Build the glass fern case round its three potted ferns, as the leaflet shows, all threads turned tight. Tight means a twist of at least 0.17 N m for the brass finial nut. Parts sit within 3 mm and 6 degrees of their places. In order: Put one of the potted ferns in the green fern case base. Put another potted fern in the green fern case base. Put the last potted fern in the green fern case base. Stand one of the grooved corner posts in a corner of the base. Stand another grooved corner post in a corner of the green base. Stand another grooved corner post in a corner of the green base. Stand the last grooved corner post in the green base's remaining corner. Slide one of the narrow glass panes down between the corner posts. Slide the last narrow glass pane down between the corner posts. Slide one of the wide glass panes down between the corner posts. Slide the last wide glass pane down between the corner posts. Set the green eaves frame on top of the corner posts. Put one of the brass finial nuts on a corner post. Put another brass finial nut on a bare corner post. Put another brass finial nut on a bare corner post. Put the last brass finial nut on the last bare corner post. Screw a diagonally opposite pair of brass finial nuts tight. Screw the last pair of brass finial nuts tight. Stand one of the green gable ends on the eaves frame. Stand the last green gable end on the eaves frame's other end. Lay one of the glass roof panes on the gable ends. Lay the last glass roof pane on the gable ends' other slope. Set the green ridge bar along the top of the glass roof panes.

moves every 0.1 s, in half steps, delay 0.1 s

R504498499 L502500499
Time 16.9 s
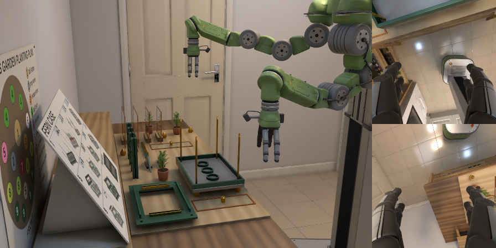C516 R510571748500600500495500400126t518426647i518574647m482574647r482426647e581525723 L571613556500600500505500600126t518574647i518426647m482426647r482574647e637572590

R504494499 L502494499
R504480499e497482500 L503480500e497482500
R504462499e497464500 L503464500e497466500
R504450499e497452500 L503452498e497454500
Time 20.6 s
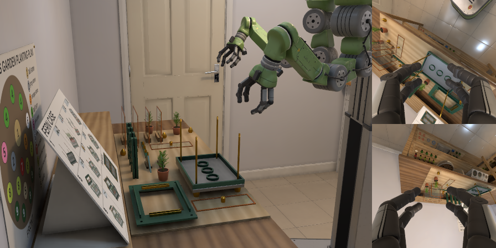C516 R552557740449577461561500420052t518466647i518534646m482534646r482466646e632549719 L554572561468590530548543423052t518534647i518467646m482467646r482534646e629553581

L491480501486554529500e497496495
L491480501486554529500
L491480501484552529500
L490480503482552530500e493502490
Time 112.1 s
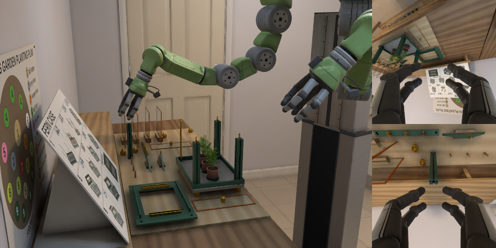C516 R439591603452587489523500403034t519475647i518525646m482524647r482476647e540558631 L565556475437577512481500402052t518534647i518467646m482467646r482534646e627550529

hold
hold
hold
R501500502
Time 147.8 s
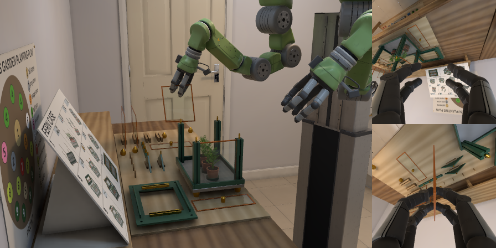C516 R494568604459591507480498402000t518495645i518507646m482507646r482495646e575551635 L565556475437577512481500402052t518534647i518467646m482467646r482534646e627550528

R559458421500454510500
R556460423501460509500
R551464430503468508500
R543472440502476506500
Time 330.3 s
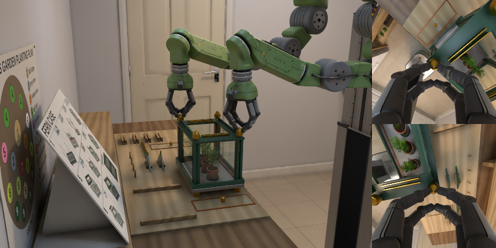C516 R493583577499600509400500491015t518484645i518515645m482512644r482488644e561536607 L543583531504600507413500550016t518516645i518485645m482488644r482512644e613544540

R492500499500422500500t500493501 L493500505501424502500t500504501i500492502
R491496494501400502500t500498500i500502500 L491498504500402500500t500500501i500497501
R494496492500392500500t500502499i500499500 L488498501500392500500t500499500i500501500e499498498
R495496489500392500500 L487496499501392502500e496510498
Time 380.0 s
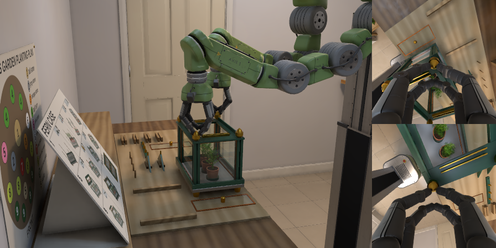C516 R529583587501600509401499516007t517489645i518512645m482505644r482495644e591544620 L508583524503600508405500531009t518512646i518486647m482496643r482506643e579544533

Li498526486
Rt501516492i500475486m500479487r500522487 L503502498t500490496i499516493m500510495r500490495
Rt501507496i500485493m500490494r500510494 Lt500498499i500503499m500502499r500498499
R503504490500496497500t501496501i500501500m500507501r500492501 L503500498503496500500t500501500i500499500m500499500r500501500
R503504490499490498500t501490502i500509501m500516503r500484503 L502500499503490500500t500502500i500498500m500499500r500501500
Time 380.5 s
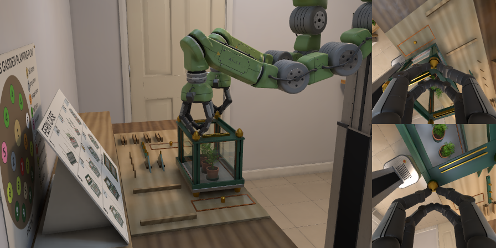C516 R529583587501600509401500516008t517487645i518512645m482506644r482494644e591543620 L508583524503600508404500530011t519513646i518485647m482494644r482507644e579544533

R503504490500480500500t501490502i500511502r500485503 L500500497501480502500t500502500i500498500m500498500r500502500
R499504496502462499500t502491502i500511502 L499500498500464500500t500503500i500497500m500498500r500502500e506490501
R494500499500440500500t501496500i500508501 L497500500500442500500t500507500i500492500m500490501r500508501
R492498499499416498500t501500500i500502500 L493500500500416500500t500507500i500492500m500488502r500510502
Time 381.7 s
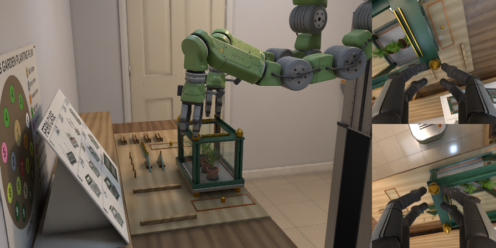C516 R523584580491600499518501402029t519478647i518524648m482521647r482479647e592541621 L502584520492600500503500400027t519521647i518478647m482479647r482521647e582541534

R522502487499390498500e501500502 L510494486498392501500
R530502491500390497500i500497499e498500501 L519492489500392503500
R529500496500388500500e494500499 L521492492501390502500
R520498498500390500500e492500499 L518496494500390500500
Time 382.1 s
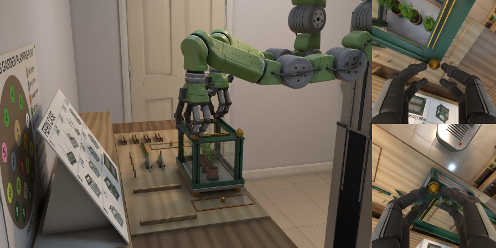C516 R527584577495600493584500446026t519478647i518521647m482521647r482479647e593541622 L504583516494600494575501434027t519521647i518479647m482479647r482521647e582539534

R512502496499390498500e490496497 L513502494499390498500
R509504499499390498500i500501500e490496497 L509504496502390499500
R511502502500390500500e494496499 L510502497502390499500
R518498504500390500500e496492498 L518498502500390500500
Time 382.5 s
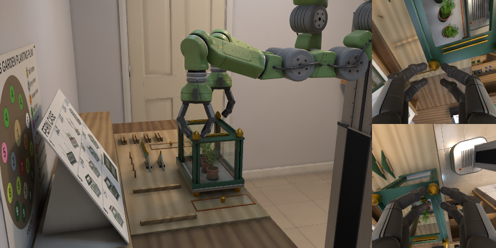C516 R529584577503600492597499526027t519478647i518521647m482521647r482479647e592541621 L507584515501600492599500512027t519521647i518479647m482479647r482521647e582533534

R520496508500390500500e496488498 L522494507500392500500
R519496513500390500500e495488496 L520496511500390500500
R514498517500390500500e495490496 L516496513500390500500e493484497
R507500517500390500500e495490496 L512498514500390500500e495492496
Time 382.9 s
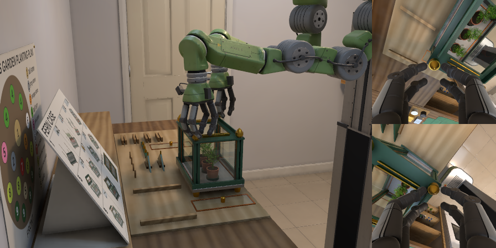C516 R533584579508600497547499588027t519478647i518522647m482521647r482479647e592538621 L511583517507600495559500581027t519521647i518479647m482479647r482521647e582528534

R503500515499388498500e495490496 L508500514500390500500e495494496
R500500514499388498500e495494496 L504500517500390500500e495502496
R499500516500396500500e498494497 L503500515500396500500e496498498
R500502514500416500500t499500500e498500497 L502500513500414500500e498496497
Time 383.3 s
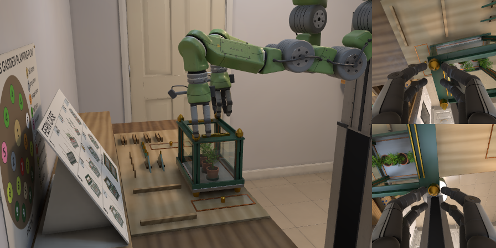C516 R532584582508600503467500595027t519479647i518522647m482521647r482479647e592537621 L511584520509600502482500598027t519521647i518479647m482479647r482521647e582528534

R503504510500440500500e496502498 L503500510500440500500e496500498
R502504506502470499500 L505500507500470500500e496506498
R502500503 L502498503
R501498502500500500500
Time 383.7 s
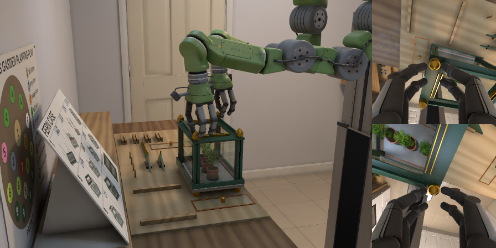C516 R532584584508600506443500582027t518479647i518522647m482521647r482479647e592536621 L511584521508600504456500590027t519521647i518479647m482479647r482521647e582529534

hold
hold
hold
hold
hold
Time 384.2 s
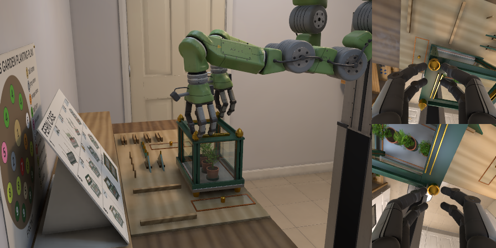C516 R532584584508600506443500582027t518479647i518522647m482521647r482479647e592536621 L511584521508600504456500590027t519521647i518479647m482479647r482521647e582529534

R503496500
hold
hold
R504496502t500501500i500499500m500499500r500501500 Lt500498500i500501500m500501500r500499500
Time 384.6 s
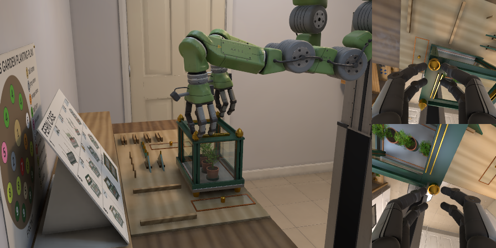C516 R532584583508600505443500582027t518479647i518522647m482521647r482479647e592536621 L511584521508600504456500590027t519521647i518479647m482479647r482521647e582529534

R504496502498500501500t500507500i500493500m500493500r500505500 L504500502t500494500i500506500m500507500r500495500
Rt500505500i500489500m500495500 L504500502500502500500i500510500
Rt500505500i500495500m500495500r500505500 L503500500500504500500t500499500i500505500r500495500
R503498500500506500500t500500499i500500499m500495500r500505500 L503500500500508500500i500500499m500505500r500495500
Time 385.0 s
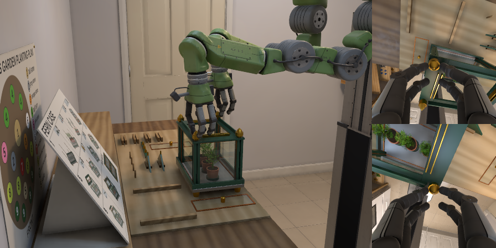C516 R532584584507600505443500582019t518482647i518517648m482516647r482484647e592536621 L511584521508600504457500590020t519518647i518482648m482485647r482517647e582529534

R504500499500514500500i500501499m500495500r500505500 L504500499500514500500t500500499i500499499m500504500r500495500
R503500498500528500500t500508497i500488496m500492497r500508497 L503500498500526500500t500491497i500512496m500509496r500491496
R505500497500544500500 L505500497500542500500t500479491i500530487m500524487r500476487
R505498494500564500500 L504498492500564500500t500471485i500541476m500533477r500467478
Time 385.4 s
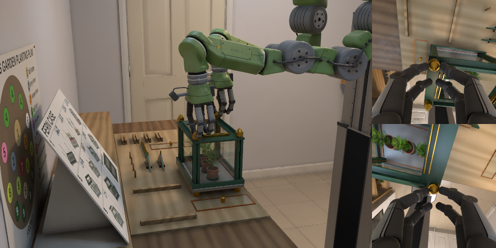C516 R533583583508600503461500592012t518486646i518514646m482508645r482491645e592538621 L511583520508600502476500597011t519514645i518486645m482495643r482506643e582529534

R505502489500584500500 L505502489500584500500t500478489i500532482m500523485r500477486
R502502486500600500500t500506498i500491497m500498499r500502499 L500504490500600500500i500533481m500523486r500477486
R500502486500608500500t500507498i500490497m500496499r500503499e496516498 L496504488500610500500t499480489i500534480m500524485r500476485
R497502485500612500500t500508497i500489496m500495498r500505498e498506501 L495504489500612500500t499479489i500535479m500525484r500475484e494518499
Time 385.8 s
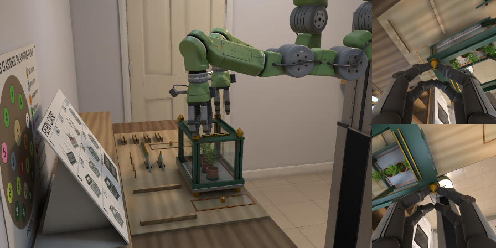C516 R533583580507600498531500595011t518486646i518513646m482507644r482493644e591542621 L511583517507600496545500589009t519511644i518487646m482496642r482506642e581534534

R494502487499612498500t500509497i500487495m500494498r500506498 L491504491500614500500t500478488i500536478m500526483r500474483
R490502490499612498500t500511496i500486495m500493497r500507497 L488504494499614498500i500537476m500527482r500473482
R490502493500614500500i500484494m500492497r500508497e501508502 L488504496499612498500t500477487i500538475r500472482
R487504495498614501500t500512495i500483493m500491496r500509496 L486504500500614500500t499476487i500539474m500529481r500471481
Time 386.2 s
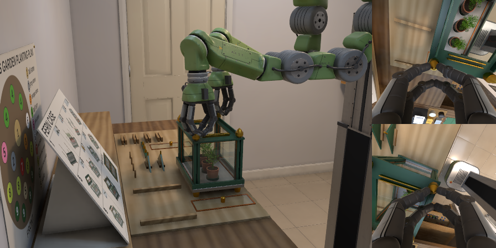C516 R530583577503600493592500540010t518486646i518512646m482506644r482494644e591545620 L508583515502600492597501526009t519511644i518486646m482496642r482505642e581538534

R487504499498612501500t500513495i500482492m500490495r500510495 L485504503500614500500
R485504503499612498500t500515494i500480491m500488494r500512494 L486504508499612498500
R485504506499612498500t501516493i500479490m500487493r500513493e497512500 L488504511499612498500
R488504511500614500500t501517493i500478490m500486493r500514493 L490504514500614500500
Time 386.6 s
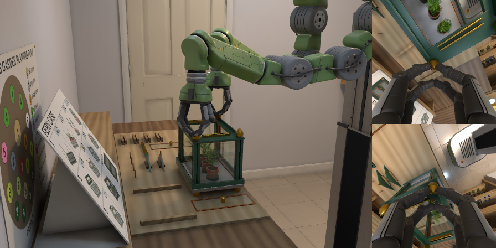C516 R527583577498600492595500468010t518486646i518512646m482505644r482494643e590549620 L505583516495600493589501454009t519511644i518486646m482496642r482505642e581541534

R492504513501614502500i500476488m500485492r500515492 L492504516500614500500
R493504515501612502500t500518492i500475487m500484491r500516492e502506499 L496504518499612498500t500477487i500539475m500528481r500472482
R496504518498614501500i500474486m500483490r500517490 L499504520498614501500i500538475
R501504519498614501500t500519491i500473485m500482490r500518490e503494500 L502504520498614501500m500527481
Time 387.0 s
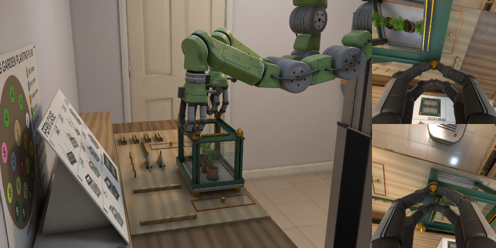C516 R524583580492600497529500404009t518487646i518512646m482505643r482494643e590550620 L502583519491600500513501401009t519511644i518487646m482496642r482505642e581544533

R504504519500612500500i500473486m500483491r500517491e503486500 L507504520500612500500
R507504517500612500500t500518491i500474486e502484499 L510504517500612500500
R510504517502612499500t500517492i500474487m500484492e500484500 L513504518498614501500
R513504515502612499500r500516492e500478500 L516504516498614501500
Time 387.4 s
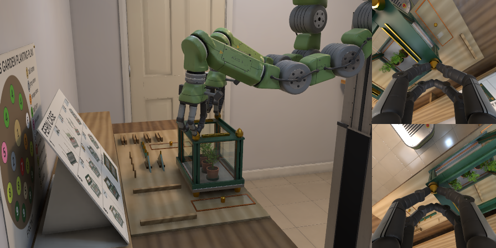C516 R525583583492600504448499415009t518487646i518513647m482505643r482494643e591546620 L503583522493600506435500424009t519511644i518487646m482496642r482505642e580545533

R516504513500614500500e500478500 L518504512500612500500
R519504509500614500500e500484500 L520504508500612500500
R519504506502608499500e496488498 L521504505500610500500
R517504503502592499500t500516493i500475487m500485492r500515492e495494496 L518504502500594500500
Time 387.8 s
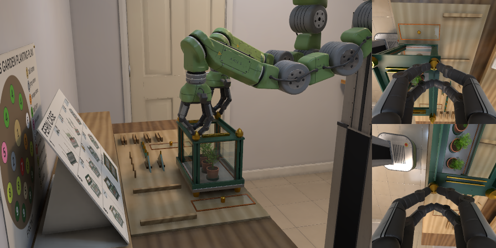C516 R528583585498600508402499482009t518487646i518513647m482505644r482494643e592543620 L507583524500600509400500498009t520511644i518487646m482496642r482505642e579545533

R513504501500570497500 L514504500500570500500
R510504500500540497500 L510504500501540502500
Rt500515493
hold
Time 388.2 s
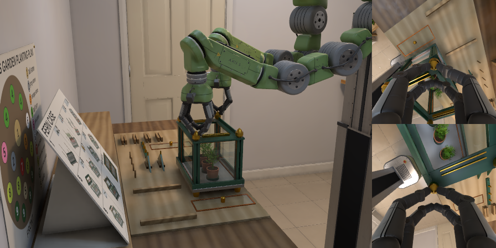C516 R529583586501600508401499516009t518487646i518513647m482505644r482494643e591543620 L508583524502600508405500531009t520511644i518486646m482496642r482505642e579545533

Ri500476488m500486493r500514493
Rt500511496i500482492m500489495r500511495 Lt499483491i500530483m500521487r500479487
R503502500t500504499i500494498m500496499r500504499 Lt500494498i500511496m500508497r500492497
R503500500500496500500t500499500i500501500m500501500r500499500 L504502502500498500500t500501500i500499500m500499500r500501500
R503500500500492500500t500499500i500501500 L504502502500492500500t500501500
R500500500502484499500t500498499i500502500m500501499r500499499 L504502502502484499500t500502500i500498500m500499500r500501500
R498500501502468499500t500498500i500503500m500502500r500498500 L501500502502468499500t500502500i500497501m500499500r500501500
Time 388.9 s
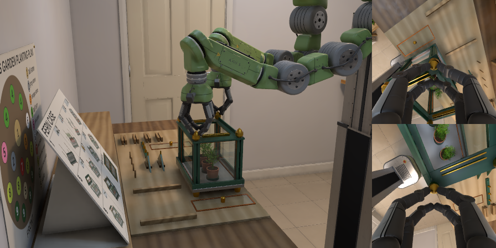C516 R529583585500600508401499512012t518486646i518514647m482507644r482492644e591542620 L508583524502600508404500527011t520513645i518486646m482494643r482508643e579545533

R496500501500450500500t500494500i500507500m500508501r500493501 L497500502500450500500t500505500i500493500m500493500r500507500
R493500500500422500500t500494500i500509500m500511502r500490502 L494500502500422500500t499508501i500492501m500489502r500509502
R489500498500400500500m500511502r500490502 L490500500501400502500i500492501m500489503r500510503
R490498493500392500500t500498500i500503500r500493501e502486503 L489498495501392502500t499504501i500497500m500492502r500507502
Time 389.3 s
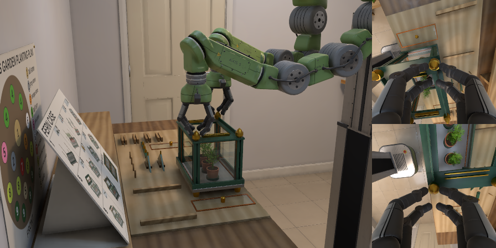C516 R528583585498600509403500475023t518480646i518520646m482513645r482487645e592542620 L506584524500600509400500491022t519518645i518480646m482488644r482513644e579545533

R491498491500392500500i500499500m500504501r500496501e501494502 L491496494500390500500t499500501i500501500m500495501r500505501
R493498490500392500500r500497501e498504501 L493496493500390500500i500501500m500497501r500503501
R495500489500390500500i500499500m500502500e498508501 L495500489500390500500i500501500
R498498487498390501500e498508501 L496498488500392500500
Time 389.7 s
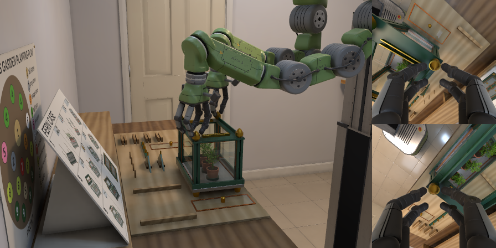C516 R525583583492600504461500408027t518478646i518522647m482520646r482479646e593541621 L503584522492600505447500415027t518521646i518478647m482479646r482521646e581544533

R502500486500390500500m500501500e498506501 L501500487500392500500
R505500487500392500500e497502500 L502498486500390500500
R508498487500390500500e497500500 L505498487500390500500
R512498489500390500500e496502501 L509498489500390500500
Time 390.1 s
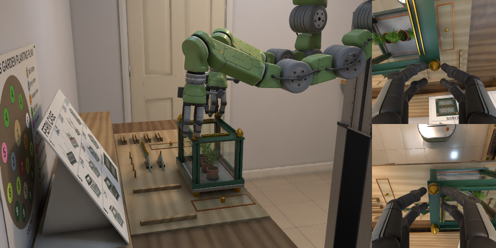C516 R525583580492600497532500405027t518478646i518522647m482522646r482479647e593542621 L503584519491600499517500401027t518521647i518478647m482479647r482521647e581543534

R513500491500390500500e496498501 L512498489500390500500
R515500494500390500500e496498501 L513498491500390500500
R517498496500392500500e494498499 L515498494500392500500
R517500500500392500500e494498499 L518498497500392500500
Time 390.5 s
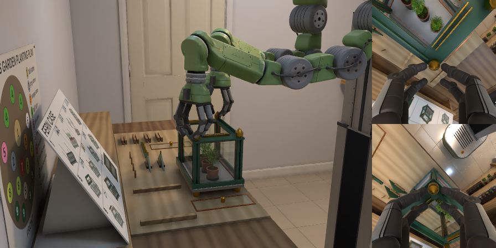C516 R527583577497600492595500469027t518478646i518522647m482522646r482479647e593542621 L505584516496600492589500455027t518521647i518478647m482479647r482521647e582539534

R518500502500390500500e494494499 L519498499500390500500
R518500504500390500500e494492499 L518498502502390499500
R516496508500388500500e493490497 L518498504500390500500e499460498
R514498512500390500500e493492497 L516498508500390500500e499462498
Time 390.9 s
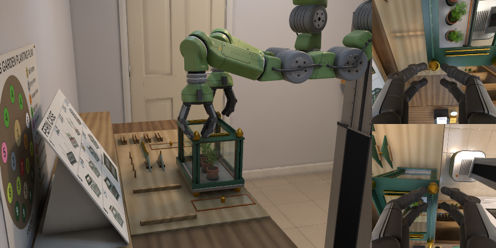C516 R531584577504600493587500549027t518478646i518522647m482522646r482479647e592540621 L508584516503600492594500535027t518521647i518478647m482479647r482521647e582533534

R512498514500390500500e495490496 L515498511500390500500e496472498
R510500515500390500500e495490496 L512496514500390500500e496478498
R506498515500390500500e495490496 L509498516500390500500e496484498
R503498515500390500500e495494496 L507500517500390500500e495492496
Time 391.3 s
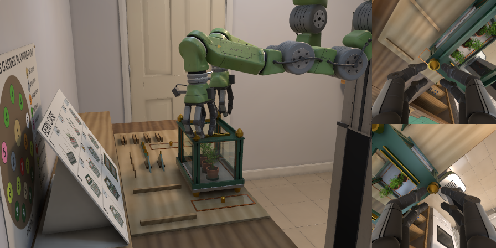C516 R533583580508600498523500597027t518478646i518522647m482522646r482479647e592538621 L511584518508600497538500593027t518521647i518478647m482479647r482521647e582528534

R502500516500392500500e496490498 L506498515502394499500e497498495
R500502514500408500500e498492497 L502500513500410500500e498496497
R498502511500430500500e496498498 L501500512500430500500e499490498
R499500506500462500500 L503500508500460500500
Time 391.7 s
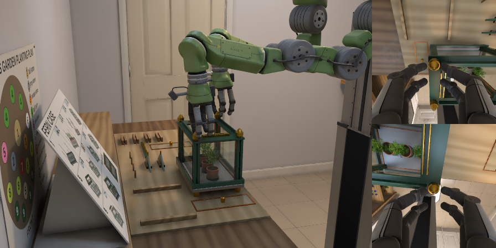C516 R533584583507600504452500588027t518478646i518522647m482522646r482479647e592537621 L511584521508600503467500594027t518521646i518478647m482479647r482521647e582527534

hold
R501498502500498500500
hold
Lt501501500
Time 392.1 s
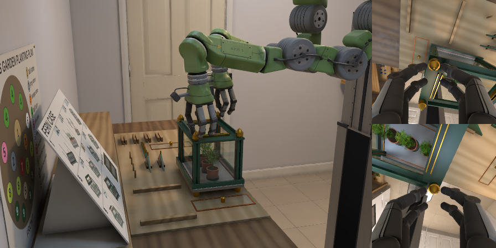C516 R532584584507600505442500582027t518478646i518522647m482522646r482479647e592536621 L511584522508600504456500590027t518521647i518478647m482479647r482521647e582527534

R504500502
hold
Rt500502500i500497500m500498500r500503500 Lt500498500i500503500m500503500r500497500
R503500500t500508500i500492500m500492500r500509500 Lt500492500i500508500m500508500r500492500
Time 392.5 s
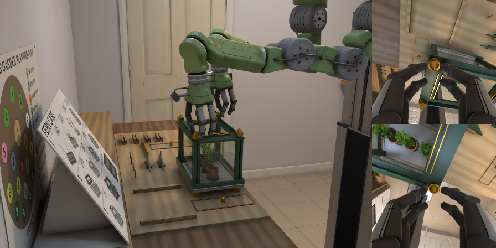C516 R532584584507600505442500582026t518479646i518521647m482521646r482479647e592537621 L511584521508600504456500590027t519521646i518479647m482479647r482521647e582527534

R503502500500502500500t500503500i500496499m500496499r500504499 L503500500t500497499i500504499m500504499r500496499
Rt500512496i500482493m500481493r500519493 Lt500487496i500519493m500519493r500481493
R501500502500504500500t500507497i500487495m500488496r500512495 L503502500500502500500t500492497i500513495m500512495r500488495
R503500500500508500500t500505499i500492498m500496499r500504499 L503500500500508500500t500495499i500507498m500504499r500496499
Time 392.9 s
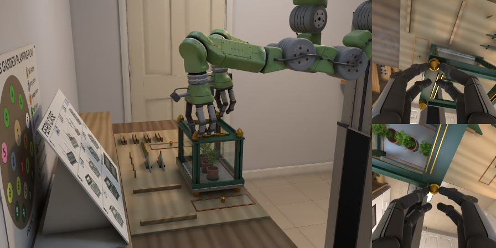C516 R532584584507600505443500582014t518485646i518515645m482509643r482492643e592537621 L511584521508600504456500590014t519515646i518485645m482492643r482508643e582527534

R504504499500514500500t500503499i500495499 L504504499500514500500
R504504499500526500500t500504498i500493498m500499500r500501500 L503504498500528500500t500496498i500506498m500500501r500500501
R505504497502542499500t500505498i500492497 L505504497500542500500t500495498i500507498m500502499r500498499
R506504491502566499500t500506498i500491497m500496499r500504498 L504504492500564500500t500494498i500509497m500504498r500496498
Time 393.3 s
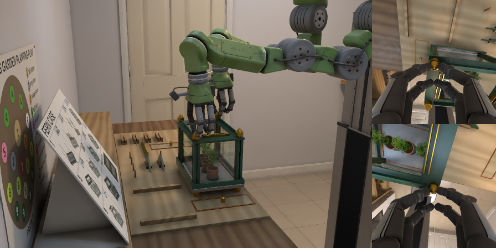C516 R533584583507600504461500592011t518485645i518513645m482508643r482493643e592538621 L511584521508600502476500597012t519514645i518487645m482493644r482508644e582528534

R506504488499586498500t500507497i500490496m500496498r500505498 L502504489502586499500i500510497m500505498r500495498
R504504488499600498500t500508497i500488496m500495498e494516499 L499504488502602499500t499491497i500513496m500507498r500493498e490528500
R500504486499608498500t500510497i500486495m500492497r500508497 L496504488500610500500t499490496i500514495m500508497r500492497
R497504485500614500500t500511496i500485494m500491496r500509496e497516500 L493504490500612500500t500489496i500515494m500509496r500491496e496518501
